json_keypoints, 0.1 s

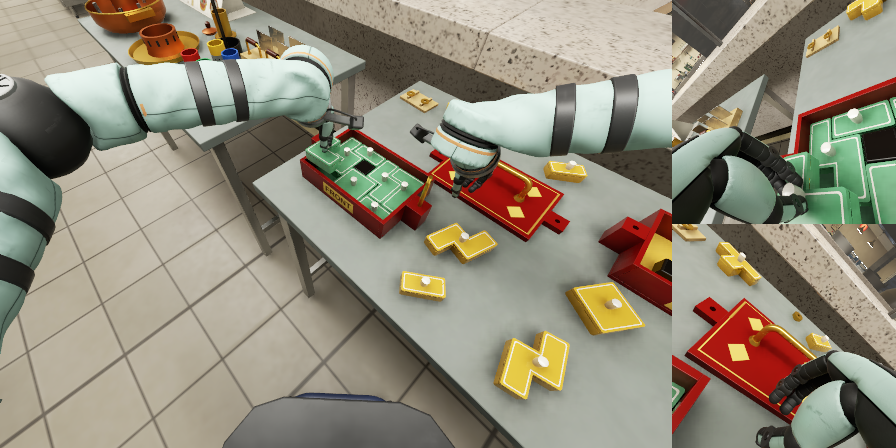R 555 -224 79, 1 1 -100, 54 -84 0, 21, tips 12 23 105, 20 56 105, 5 57 105. L 653 46 99, 0 2 -100, -100 7 0, 7, tips 13 -29 104, 20 -48 106, 5 -49 105. Base. Camera 203 2 472, 55 3 -83, 4 -100 -1
{"right": {"points": [553.7, -225.3, 198.6, 543.8, -206.5, 78.7, 566.1, -241.5, 78.6], "thumb": [12.4, 22.6, 104.8], "index": [20.5, 56.3, 105.4], "middle": [5.0, 57.0, 105.4]}, "left": {"points": [653.3, 44.1, 218.7, 639.8, 47.4, 98.8, 666.3, 45.5, 98.7], "thumb": [12.9, -29.3, 104.5], "index": [19.8, -47.8, 105.8], "middle": [5.2, -49.0, 105.4]}, "base": [0.0, 0.0, 0.000]}

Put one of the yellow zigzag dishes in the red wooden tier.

{"right": {"points": [502.8, -225.2, 187.3, 495.1, -205.9, 67.3, 511.2, -244.4, 67.4], "thumb": [12.5, 22.4, 104.8], "index": [20.5, 56.4, 105.4], "middle": [5.0, 56.5, 105.4]}, "left": {"points": [652.4, 44.6, 219.5, 643.0, 47.7, 99.5, 663.0, 46.3, 99.6], "thumb": [13.6, -37.4, 102.2], "index": [19.4, -42.8, 104.0], "middle": [5.0, -45.6, 103.8]}}
